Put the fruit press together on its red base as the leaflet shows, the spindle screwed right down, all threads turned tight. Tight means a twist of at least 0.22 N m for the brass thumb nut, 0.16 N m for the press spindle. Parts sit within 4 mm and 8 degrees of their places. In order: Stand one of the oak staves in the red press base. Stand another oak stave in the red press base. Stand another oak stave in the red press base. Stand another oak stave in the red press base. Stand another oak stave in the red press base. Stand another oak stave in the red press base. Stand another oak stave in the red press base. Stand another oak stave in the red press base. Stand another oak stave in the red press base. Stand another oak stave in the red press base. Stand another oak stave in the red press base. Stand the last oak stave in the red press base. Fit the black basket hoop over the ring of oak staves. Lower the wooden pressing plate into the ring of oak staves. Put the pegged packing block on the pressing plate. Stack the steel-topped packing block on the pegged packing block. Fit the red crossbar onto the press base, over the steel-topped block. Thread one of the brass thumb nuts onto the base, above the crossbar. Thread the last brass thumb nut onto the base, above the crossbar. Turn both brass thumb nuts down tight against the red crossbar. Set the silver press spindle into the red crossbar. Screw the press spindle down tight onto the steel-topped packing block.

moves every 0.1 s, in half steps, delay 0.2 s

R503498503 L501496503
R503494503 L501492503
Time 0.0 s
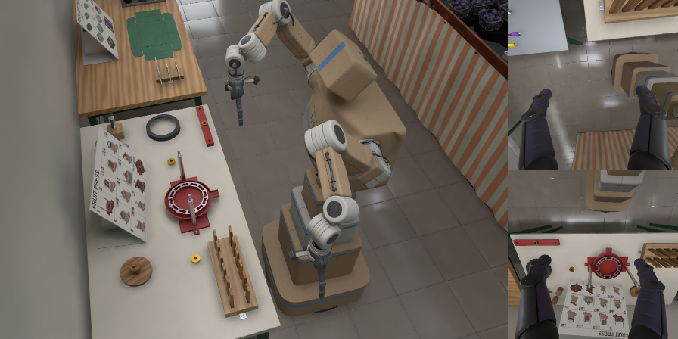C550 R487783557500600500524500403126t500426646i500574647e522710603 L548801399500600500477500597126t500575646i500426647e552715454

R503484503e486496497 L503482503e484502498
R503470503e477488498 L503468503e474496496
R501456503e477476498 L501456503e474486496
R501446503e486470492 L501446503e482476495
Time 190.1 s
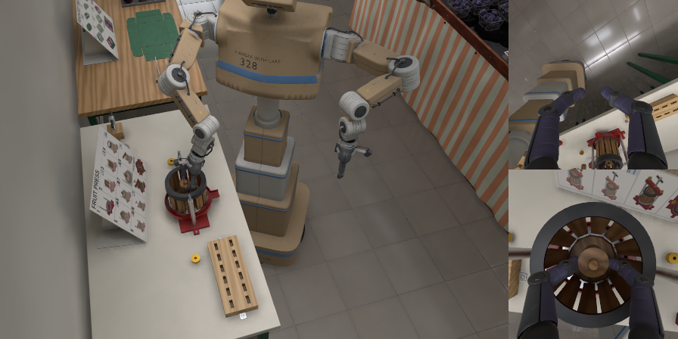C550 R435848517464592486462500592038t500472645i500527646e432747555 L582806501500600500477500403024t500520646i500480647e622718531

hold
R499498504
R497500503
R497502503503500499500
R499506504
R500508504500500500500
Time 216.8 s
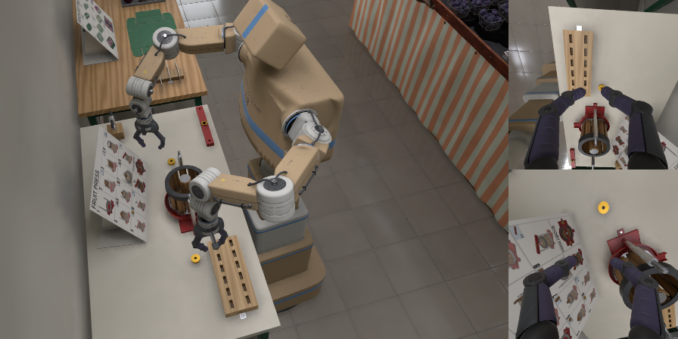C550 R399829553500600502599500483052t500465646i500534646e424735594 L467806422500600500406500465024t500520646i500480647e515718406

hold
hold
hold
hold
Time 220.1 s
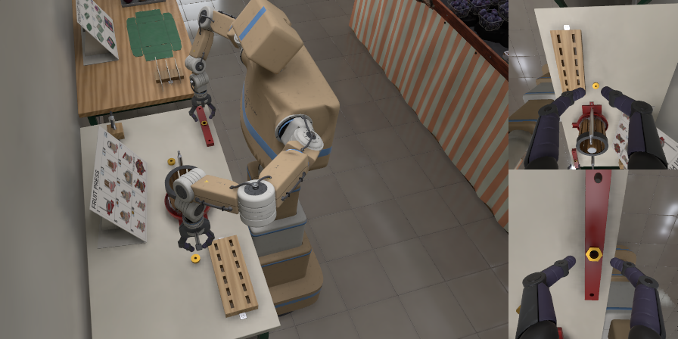C550 R443868634500600500596500528053t500465646i500534646e460751658 L459806422500600500404500471024t500520646i500480647e505718402

hold
hold
R504506500t500502500i500497500
R506518500500502500500t500508499i500488498
R504530500t500503500i500495500
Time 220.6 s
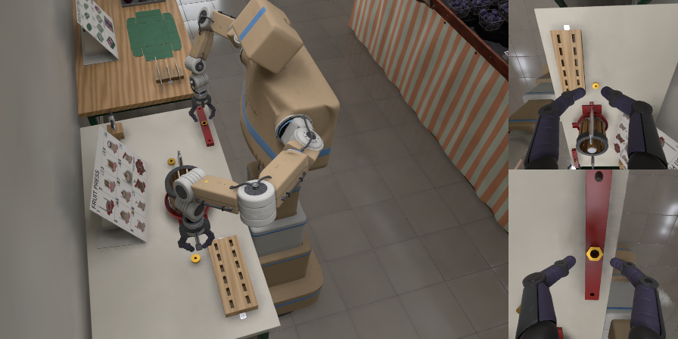C550 R443869634500600500596500528053t500465646i500534646e459751658 L459806422500600500404500471024t500520646i500480647e505718402

R503532499t500499501i500502501
R503528499t500497501
R504520501t500504501i500496501
R502516501t500505500i500495500
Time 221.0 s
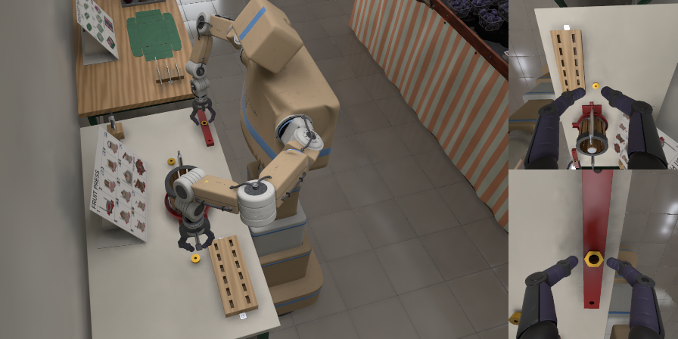C550 R443875634501600500596499527046t500468646i500530646e457754655 L459806422500600500404500471024t500520646i500480647e505718402

R503514499t500506500i500495500
R501508498t500506500i500495500
R502504501t500506500i500495500
Rt500506500i500498500
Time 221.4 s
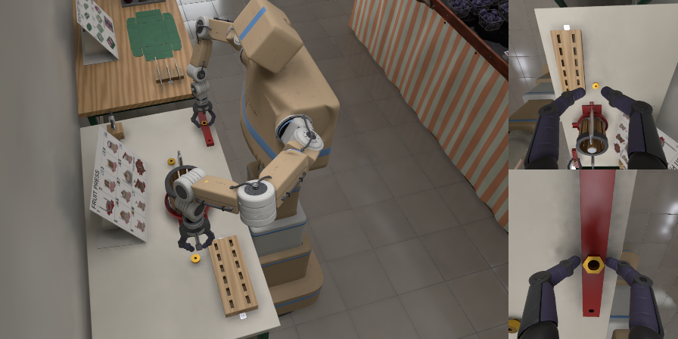C550 R443879634500600500596500527037t500473646i500526647e456758653 L459806422500600500404500471024t500520646i500480647e505718402

Rt500507498i500490497
Rt500519492i500472488
Rt500530485i500457476
Rt500532483i500454473
hold
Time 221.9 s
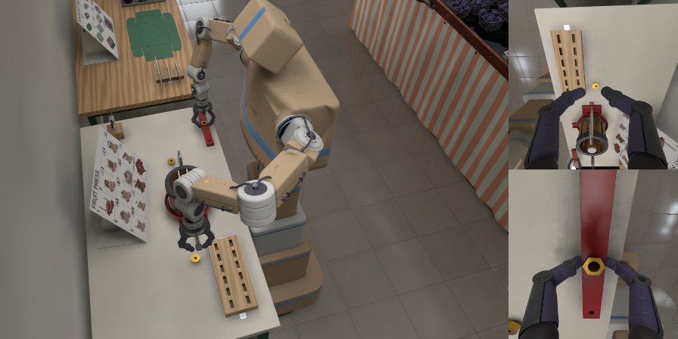C550 R443880634500600500596500527030t500477646i500524646e456758653 L459806422500600500404500471024t500520646i500480647e505718402

R503486499
R504474500
R503458499t500531484
R503446493
R504438467
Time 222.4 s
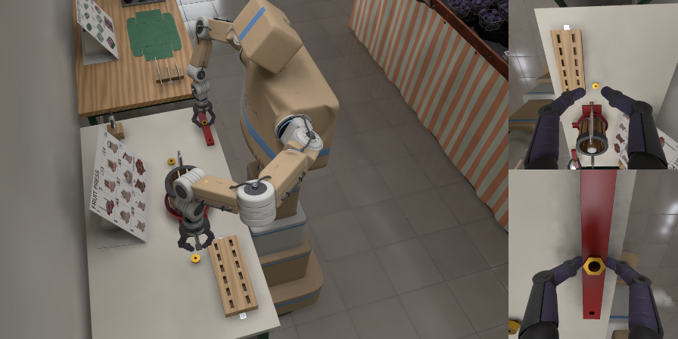C550 R443879634500600500596500527029t500478646i500524646e457757654 L459806422500600500404500471024t500520646i500480647e505718402

R511422438
R515426416
R518434402
R519442398e450498462
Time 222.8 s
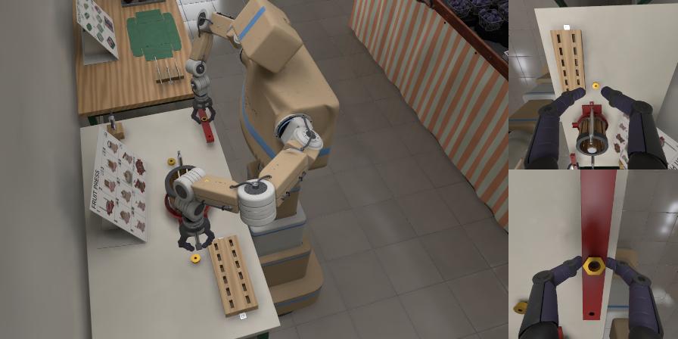C550 R444870630500600500596500527029t500478646i500524646e458752657 L459806422500600500404500471024t500520646i500480647e506718402

R518442398
R516442395
R515442394
R512442395
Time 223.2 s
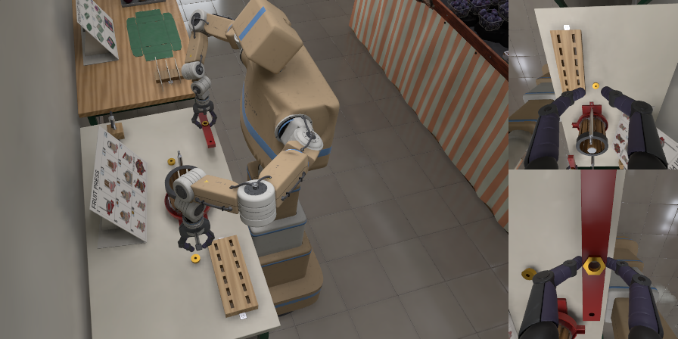C550 R448856608500600500596500527029t500478646i500524646e450751650 L459806422500600500404500471024t500520646i500480647e506718402

R508442394
R503442396e441484385
R498442392e446466377
R496442393e453438375
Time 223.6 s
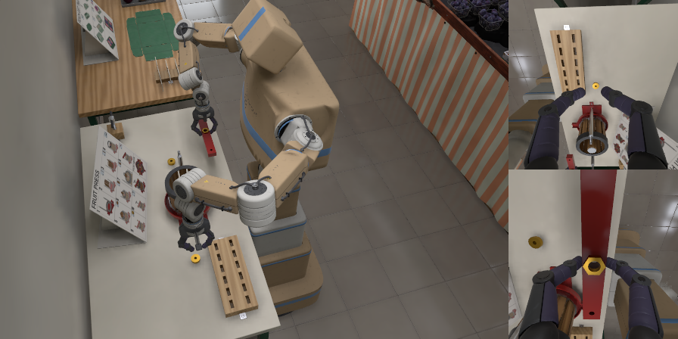C550 R450846586500600500596500528029t500478646i500524646e436752631 L459806422500600500404500471024t500520646i500480647e506718402

R492442398e468424383
R486442401e484430396
R485444400498498499500
R483444399
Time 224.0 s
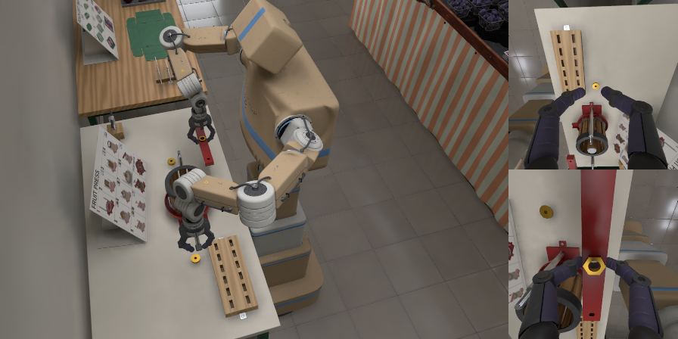C550 R449836564500600500596500528029t500478646i500524646e427742605 L459806422500600500404500471024t500520646i500480647e506718402

R483444404e512446419
R482446412e515444427
R483452425e516464440
R489462444e514478456
